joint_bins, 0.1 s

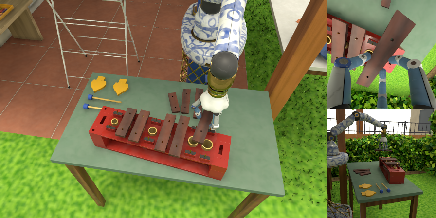R joints -10 44 -14 71 10 66 -79, 625 26 232, -1 0 -100, 26 97 0, 41, tips 0 -36 146, 20 15 145, -20 15 145. Torso joints 588. Base. Camera 1113 -63 901, -60 -9 -79, -15 99 0

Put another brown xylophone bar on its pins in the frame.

129 140 129 112 129 132 124 48 128 128 128 128 127 127 128 127 128 128 128 128 128
